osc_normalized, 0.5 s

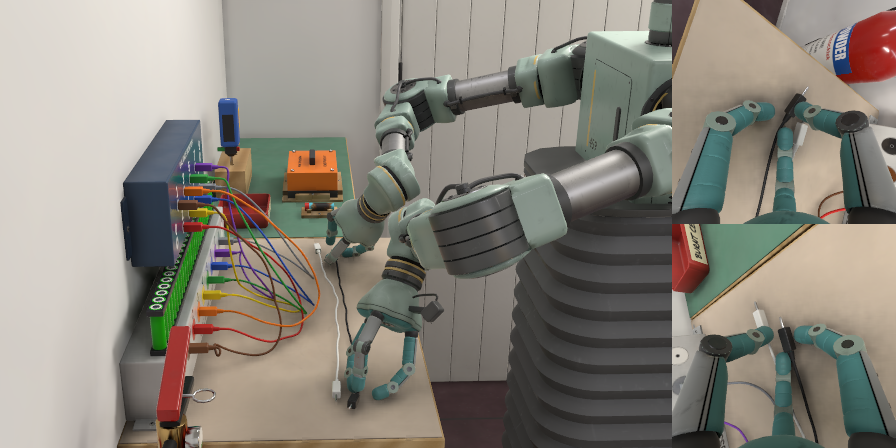R 516 -228 20, 40 -54 -74, -44 60 -67, 26, tips 0 -21 147, 18 10 146, -19 10 147. L 488 244 19, 36 56 -74, 40 63 67, 25, tips 0 21 147, 17 -10 146, -19 -9 147. Base. Camera 549 1194 635, -2 -93 -37, -100 2 0

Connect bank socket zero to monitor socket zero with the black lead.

[0.019, 0.004, 0.003, -0.011, -0.001, -0.019, 0.62, 0.000, 0.000, 0.000, 0.000, 0.000, 0.000, 0.000, 0.000, 0.000, 0.005, 0.014, 0.005, 0.000, 0.000, 0.000, 0.61, 0.000, 0.000, 0.000, 0.007, -0.006, 0.001, -0.002, -0.010, -0.002, 0.000, 0.000, 0.000]
